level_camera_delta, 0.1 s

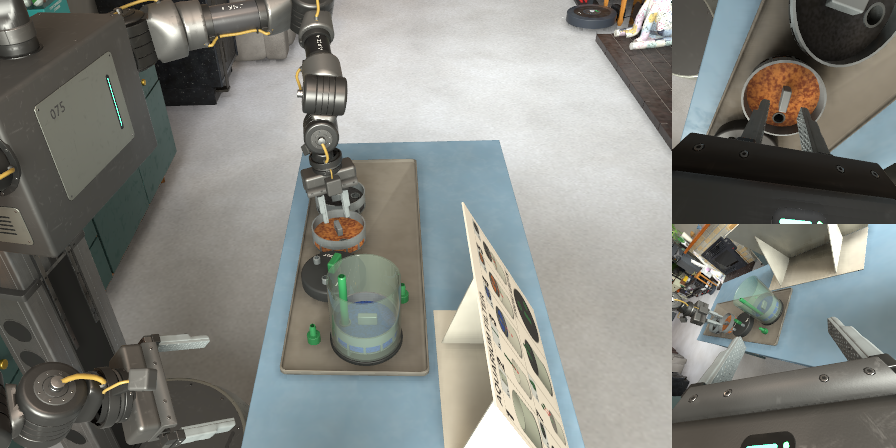R -209 662 537, 72 49 50, 35 37 -86, 110. L -53 825 1122, 8 100 -2, 96 -7 28, 38. Camera 901, -4 60 80, 100 6 0

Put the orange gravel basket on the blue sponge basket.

R500500500500500500500 L503516499501500509500
